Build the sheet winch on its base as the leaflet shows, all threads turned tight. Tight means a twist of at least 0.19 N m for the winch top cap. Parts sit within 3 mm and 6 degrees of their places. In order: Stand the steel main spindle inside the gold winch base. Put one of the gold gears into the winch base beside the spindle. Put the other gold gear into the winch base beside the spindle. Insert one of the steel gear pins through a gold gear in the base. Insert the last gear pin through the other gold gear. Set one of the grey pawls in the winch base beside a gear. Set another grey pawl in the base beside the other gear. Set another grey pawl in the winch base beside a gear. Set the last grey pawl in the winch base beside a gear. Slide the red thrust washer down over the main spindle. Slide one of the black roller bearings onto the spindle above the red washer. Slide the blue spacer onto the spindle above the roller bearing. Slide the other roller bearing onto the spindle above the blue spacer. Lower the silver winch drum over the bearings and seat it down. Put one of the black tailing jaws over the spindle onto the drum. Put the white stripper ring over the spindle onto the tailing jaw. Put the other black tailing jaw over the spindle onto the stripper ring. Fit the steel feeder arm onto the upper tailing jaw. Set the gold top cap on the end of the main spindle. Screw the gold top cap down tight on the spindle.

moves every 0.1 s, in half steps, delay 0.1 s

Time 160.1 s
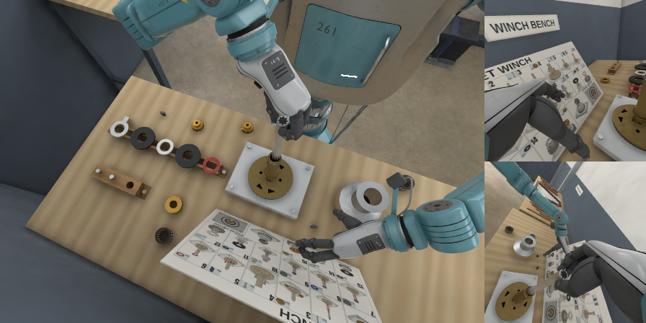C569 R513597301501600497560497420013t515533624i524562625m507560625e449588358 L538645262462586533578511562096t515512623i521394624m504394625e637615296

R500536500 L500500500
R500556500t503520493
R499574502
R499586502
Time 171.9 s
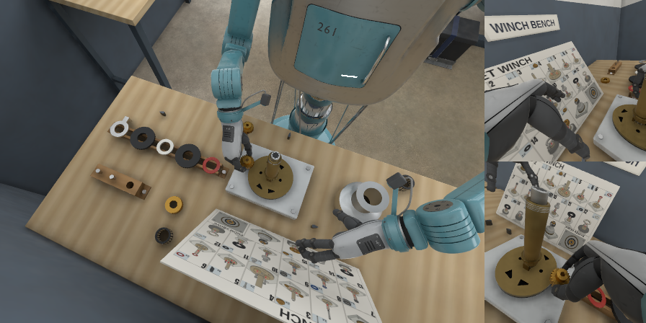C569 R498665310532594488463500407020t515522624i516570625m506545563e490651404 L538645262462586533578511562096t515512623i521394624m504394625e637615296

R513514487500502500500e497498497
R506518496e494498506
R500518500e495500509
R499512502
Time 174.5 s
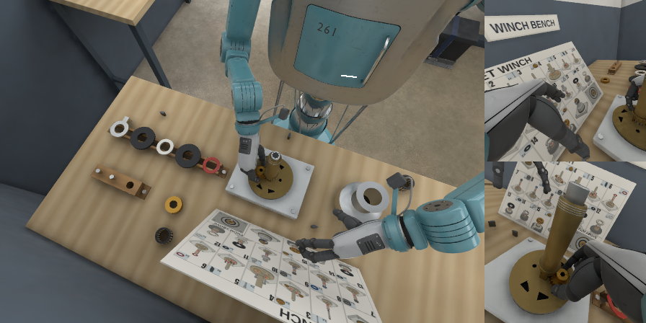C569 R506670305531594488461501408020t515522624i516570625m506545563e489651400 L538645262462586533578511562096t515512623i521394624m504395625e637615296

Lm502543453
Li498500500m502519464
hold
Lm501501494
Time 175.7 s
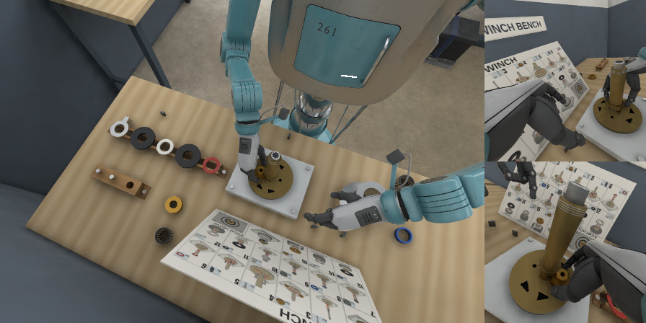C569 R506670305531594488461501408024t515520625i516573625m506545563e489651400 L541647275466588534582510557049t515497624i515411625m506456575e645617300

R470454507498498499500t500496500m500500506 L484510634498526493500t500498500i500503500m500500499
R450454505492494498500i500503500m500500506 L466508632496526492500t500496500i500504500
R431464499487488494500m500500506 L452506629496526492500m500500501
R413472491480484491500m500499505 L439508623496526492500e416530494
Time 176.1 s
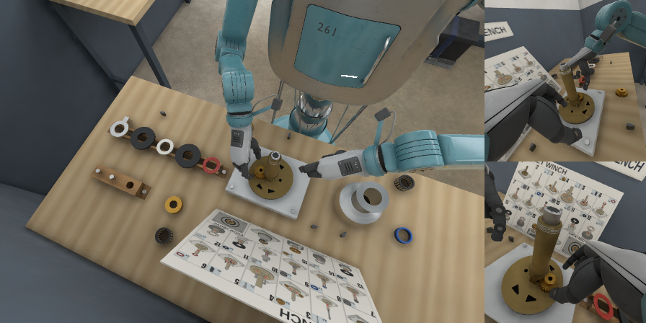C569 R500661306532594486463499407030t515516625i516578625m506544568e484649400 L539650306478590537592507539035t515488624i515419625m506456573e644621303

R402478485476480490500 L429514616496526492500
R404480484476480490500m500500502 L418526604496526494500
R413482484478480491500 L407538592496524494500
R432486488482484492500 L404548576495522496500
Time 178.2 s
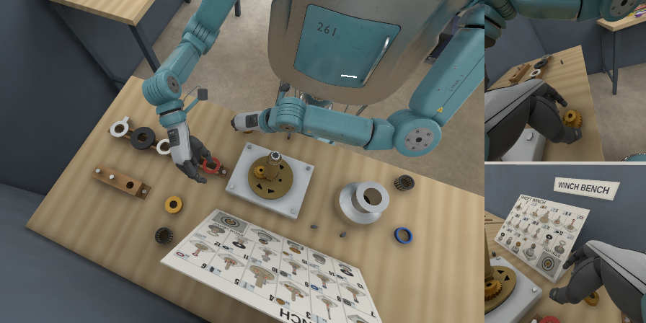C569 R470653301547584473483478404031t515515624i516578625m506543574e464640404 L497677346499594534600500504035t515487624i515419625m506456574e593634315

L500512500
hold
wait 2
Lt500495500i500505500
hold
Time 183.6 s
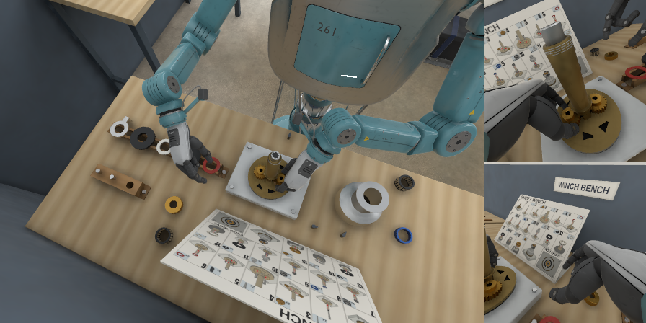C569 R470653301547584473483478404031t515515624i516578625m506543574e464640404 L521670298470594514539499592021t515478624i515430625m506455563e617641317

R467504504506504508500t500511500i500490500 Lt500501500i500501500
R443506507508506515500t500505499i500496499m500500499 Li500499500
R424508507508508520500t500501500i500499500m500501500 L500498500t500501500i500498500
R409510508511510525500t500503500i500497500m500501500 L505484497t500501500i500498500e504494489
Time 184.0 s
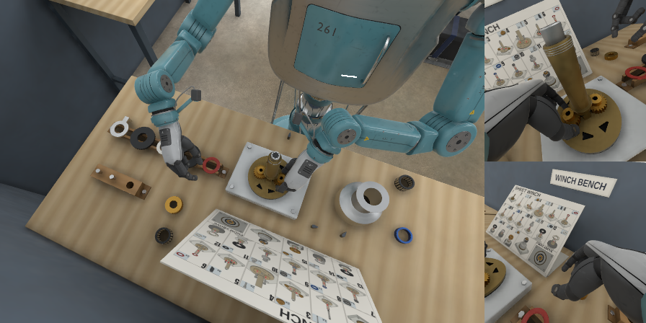C569 R461654302539589475482481404020t515523624i516571625m506543574e461638404 L521670298470594514539499592024t515480624i515428625m506455563e617641317

R400510510513510525500t500503500i500496500m500500499 L510470495t500502500i500498500e506490483
R398510511515510526500t501510498i501490498m500500497 L519460487501504503500t500505500i500495500m500501504e517486480
R398512511514510528500t500502500i500498500m500499500 L525456481501510504500i500495500m500501506e532482479
R398512511516508528500t500504499i500497499 L524468472501520511500m500500506e550478476
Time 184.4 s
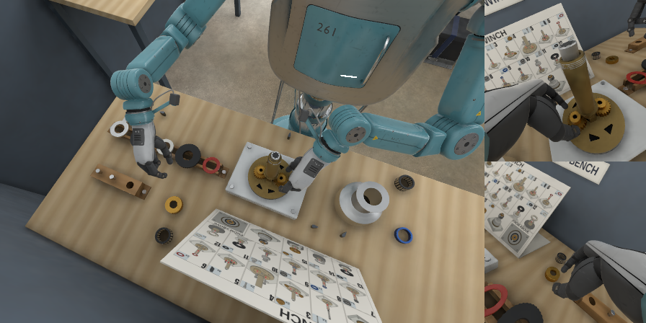C569 R440657304521596481478486404012t516528624i516565624m506544572e454632403 L524663296469594515541499591028t515483624i515424626m506456565e619639315

R396512508516508528500t499498501i499503501m500500502 L518484464500532519500m500500506e562472476
R396512508514508528500t500502500i500498500 L517498455502544526500m500500506
R398512509515508526500t499498501i499502501 L514500450503550528500
R406512510515508526500 L515500448506550527500
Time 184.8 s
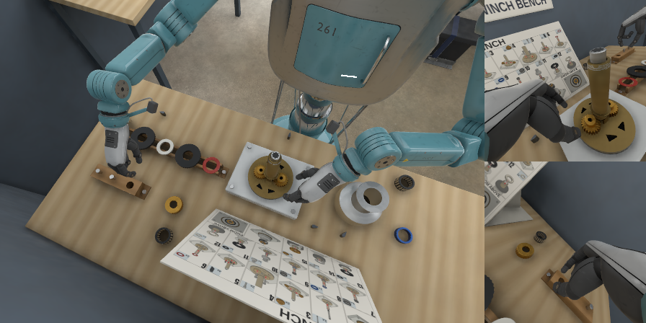C569 R417660306501600492474492404012t515528624i516566625m506543574e449626400 L528660289461589525563506578031t515485624i515422625m506456573e631633310

R413512508513506523500 L512500449508546526500e520462471
R420512508512506521500t500499500 L510502449509544524500e491484482
R422510506512504521500 L510502451511544525500e464498486
R429510506513504519500 L507500454512544523500
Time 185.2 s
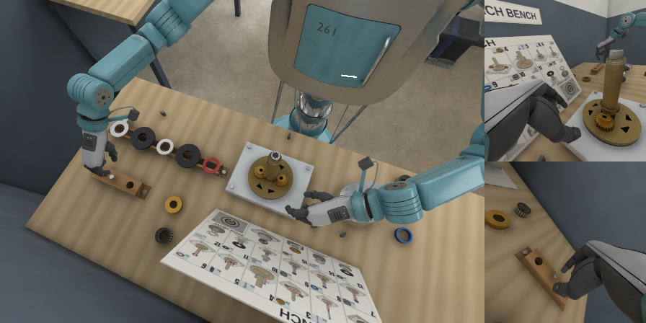C569 R398662308485599502471497404014t515526624i515567625m506544574e446621394 L530660279458580543583515554031t515485624i515422625m506456574e636625304

R442508504510504516500 L505498459512542521500
R456510505506502513500 L504498468511538518500
R474516502 L504500476508528513500
R489520501501500503500 L503500484506518508500
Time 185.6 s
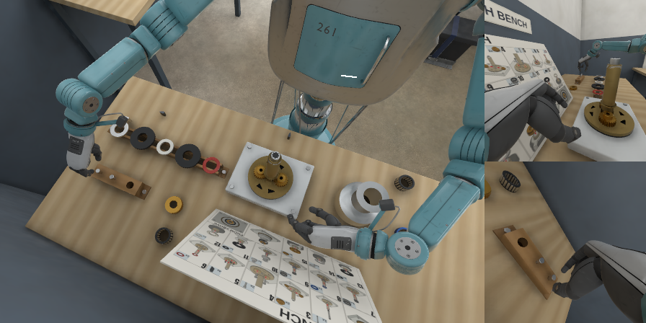C569 R386664310475596508469500405014t515526624i515567625m506544574e445618388 L532659271462569561592524530031t515485624i515422625m506456574e622624300

R497514501 L502500492503510503500
hold
L500502500
hold
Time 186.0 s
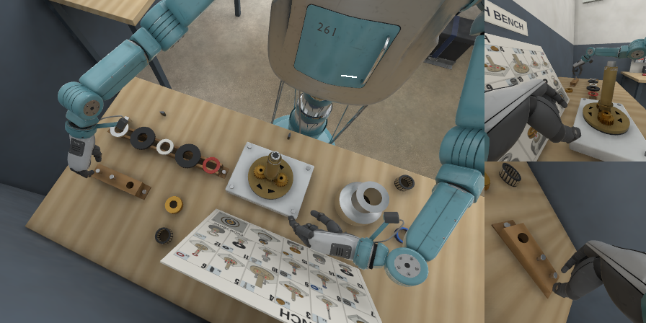C569 R386666310474596509469500405014t515526624i515567625m506544574e446618387 L532659270464567565593526525031t515485624i515422625m506456574e614622298

hold
R501502498
R497514491
R495524484
R496530486
R497528495499502502500
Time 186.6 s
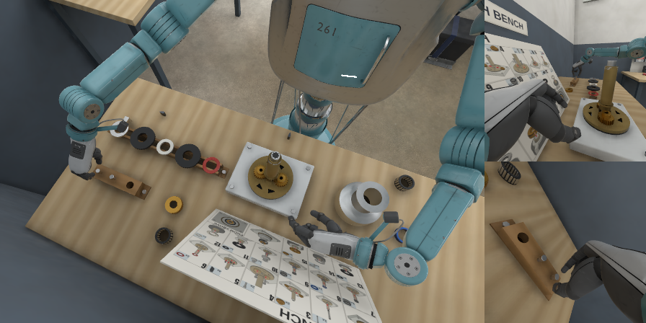C569 R385669308474596509469500405014t515526624i515567625m506544574e446617384 L532659270464567565593526525031t515485624i515422625m506456574e614622298

R498518499
hold
hold
R501500498
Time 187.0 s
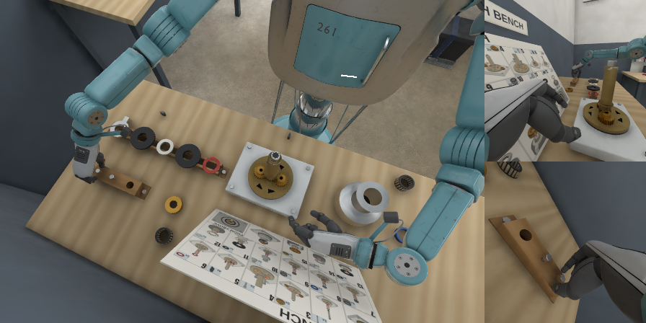C569 R385673307474596509469500405014t515526624i515567625m506544574e447618382 L532659270464567565593526525031t515485624i515422625m506456574e614622298

Rt500503500i500497500
R500500500t500505500i500495500
Rt500505500i500495500
Rt500505500i500494500
Rt500504500i500494500
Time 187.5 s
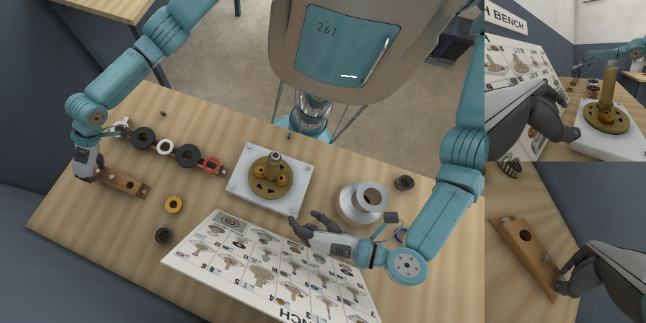C569 R385673307474596509469500405009t515530624i515563626m506544574e448618382 L532659270464567565593526525031t515485624i515422625m506456574e614622298

Rt500504500i501494500
Rt500499500i501494500
Rt500501500i500497500
Rt501505498i501495498m500500499
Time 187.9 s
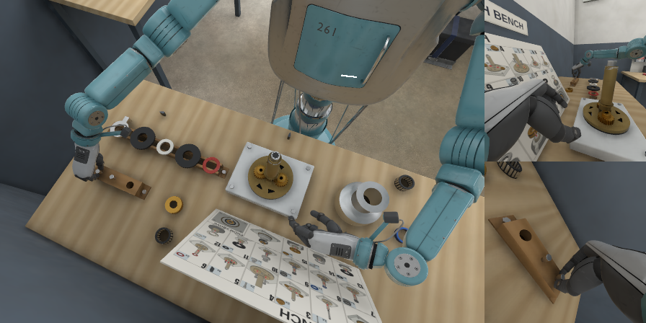C569 R385673307474596509469500405003t515533625i516558626m506544574e448618382 L532659270464567565593526525031t515485624i515422625m506456574e614622298

Rt501510497i501494497m500500497
hold
Ri501493498m500500497
Rm500500497
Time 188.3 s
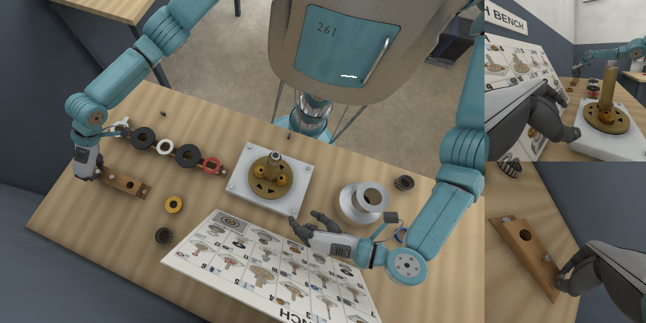C569 R385673307474596509469500405002t515534624i516557625m506544572e448618382 L532659270464567565593526525031t515485624i515422625m506456574e614622298

Rm500500497
Rm500500497
hold
Rt501507499m500500497e492490504
Re482480509
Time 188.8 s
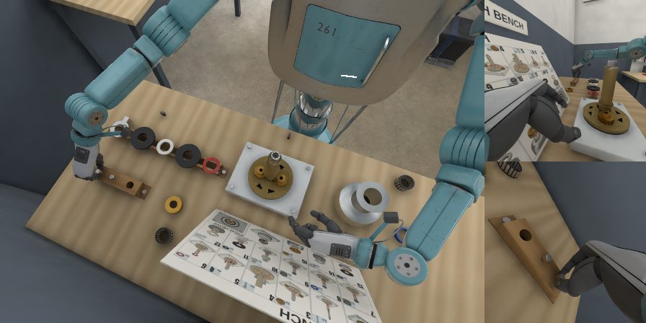C569 R385673307474596509469500405002t515534624i516557626m507544568e448618382 L532659270464567565593526525031t515485624i515422625m506456574e614622298

Re479474512
R500500500t501508498m500501498e480474510
Re481472506
Re484472505
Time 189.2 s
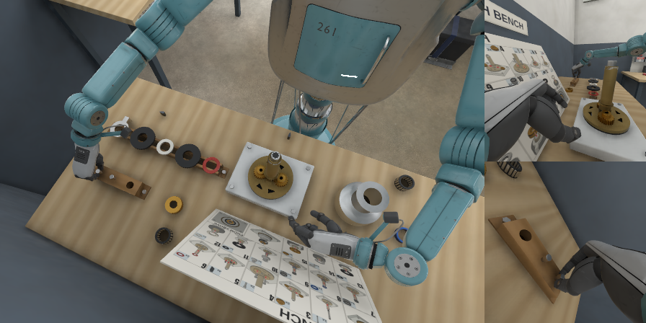C569 R385673307473596509469500405002t515533625i516557626m507544566e444613384 L532659270464567565593526525031t515485624i515422625m506456574e614622298

Re484472503
Re487474502
Re488474498
Re489472496
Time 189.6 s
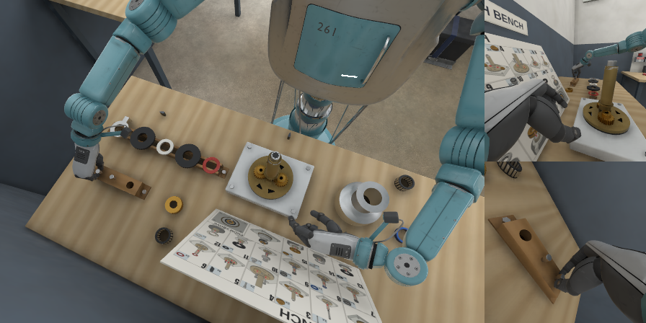C569 R385673307474596509468500405002t515533625i516557626m507545564e441607385 L532659270464567565593526525031t515485624i515422625m506456574e614622298

Re489472496
Re491474495
Re494474494
Re494474492
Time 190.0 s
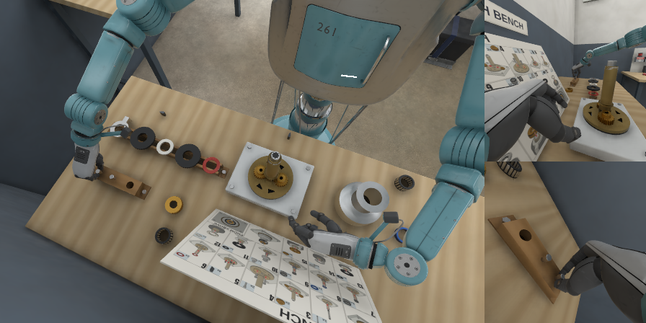C569 R385673307474596509469500405002t515533625i516557626m507545564e438602384 L532659270464567565593526525031t515485624i515422625m506456574e614622298

Re495476490
Re495476488
Re496474486
Re498476487
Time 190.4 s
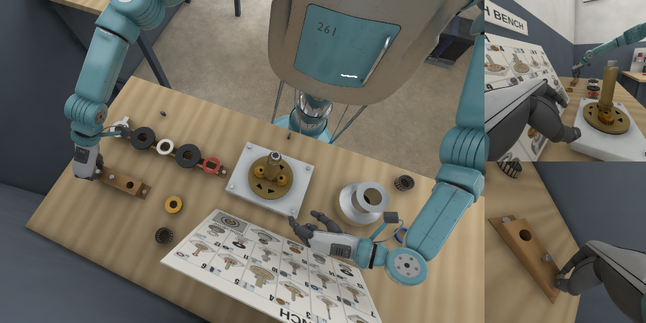C569 R385673307474596509469500405002t515533625i516557626m507545564e437596382 L532659270464567565593526525031t515485624i515422625m506456574e614622298

Re499478485
Re501478484
Re501478484
Re502480482
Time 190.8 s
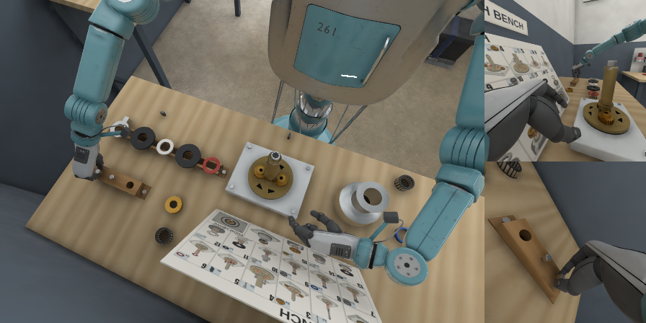C569 R385673307474596508469500405002t515534625i516557626m507545564e437591379 L532659270464567565593526525031t515485624i515422625m506456574e614622298

hold
hold
hold
R500482500
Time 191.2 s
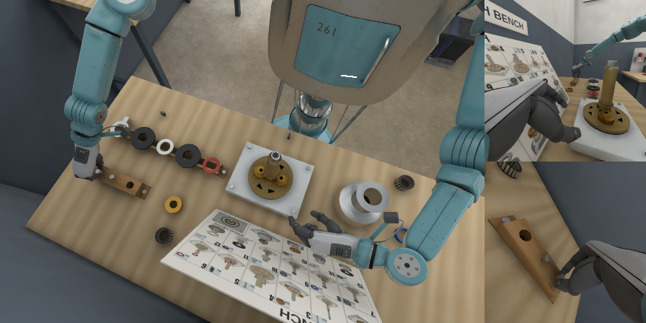C569 R385673307474596509469500405002t515534625i516557626m507545564e438589377 L532659270464567565593526525031t515485624i515422625m506456574e614622298

R500464500
R502450501e488468523
R506446500e486474529
R521454494e489476528
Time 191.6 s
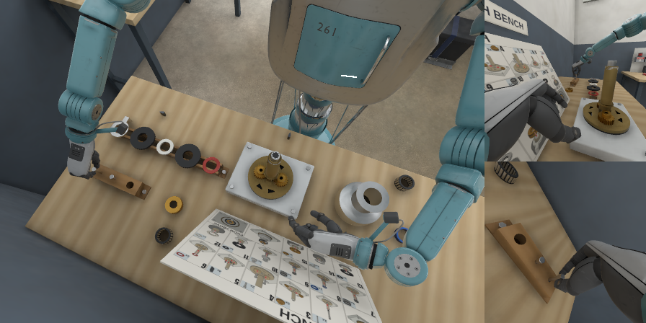C569 R385667307474596508469500405002t515534625i516557626m507545564e436584379 L532659270464567565593526525031t515485624i515422625m506456574e614622298

R540466488500498500500e491480520
R570478479e493488516
R596484470e496490511
R613488463500498500500e501492498
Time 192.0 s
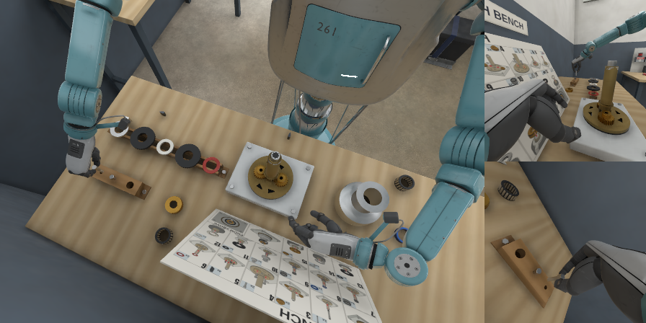C569 R393659305473596508469500405002t515534625i516557626m507545564e434580385 L532659270464567565593526525031t515485624i515422625m506456574e614622298

R622486460e505488485
R627486459501498498500
R628488462501498498500
R628488462
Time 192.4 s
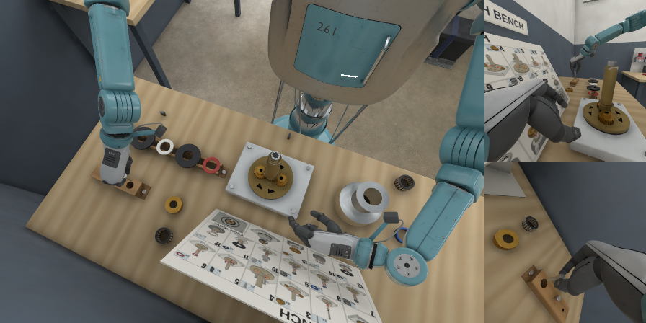C569 R418656297473596508471500404002t515534625i516557626m507545564e435578382 L532659270464567565593526525031t515485624i515422625m506456574e614622298

R626488461502496501500e522496444
R627486459e530492434
R627488459e537492430
R627486459501498498500e544496428
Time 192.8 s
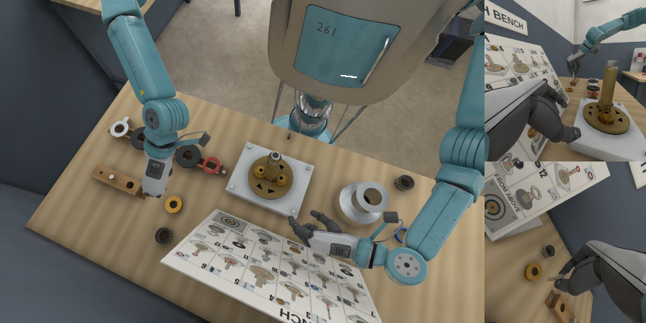C569 R445653289473596508473500404002t515534625i516557626m507545564e439578371 L532659270464567565593526525031t515485624i515422625m506456574e614622298

R626488461e551498426
R626488461500496500500e558500426
R627486464e566500427
R629484473e567500436
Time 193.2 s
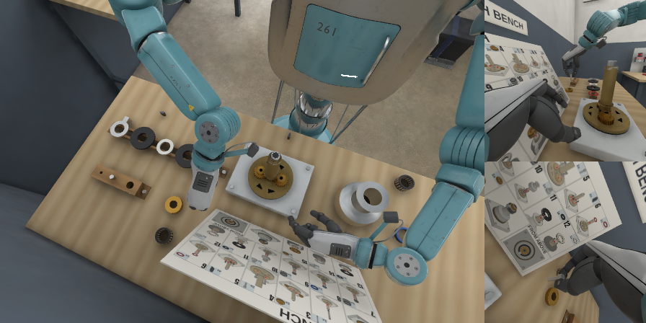C569 R472651280473596508474500403002t515534625i516557626m507545564e450577356 L532659270464567565593526525031t515485624i515422625m506456574e614622298

R630486488500498500500e570500441
R629488510e564498451
R624488534500496500500e557496462
R613488560e545496472
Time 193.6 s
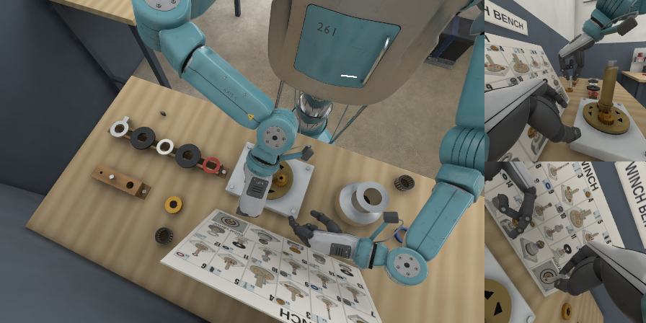C569 R499648278473596507475500403002t515534625i516557626m507545564e465577343 L532659270464567565593526525031t515485624i515422625m506456574e614622298

R603488578e541498478
R587490581e538500481
R573492574501500498500e537500483
R553498557
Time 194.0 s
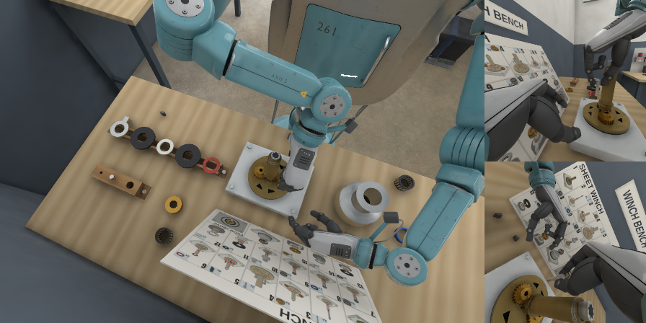C569 R519645290473596506477500403002t515534625i516557626m507545564e474576338 L532659270464567565593526525031t515485624i515422625m506456574e614622298

R534502538
R511510518
R491520503
R470530490
